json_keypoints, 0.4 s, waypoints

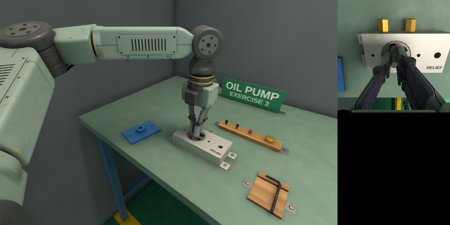R 643 -209 63, 0 0 -100, -54 -84 0, 9. Camera 221 -183 373, 85 12 -52, 13 -99 -1
{"arm": {"points": [643.0, -209.5, 183.4, 650.8, -196.7, 63.5, 634.9, -221.3, 63.4]}}

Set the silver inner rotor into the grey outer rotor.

{"arm": {"points": [642.7, -209.4, 183.6, 653.9, -191.5, 63.6, 631.3, -226.3, 63.5]}}
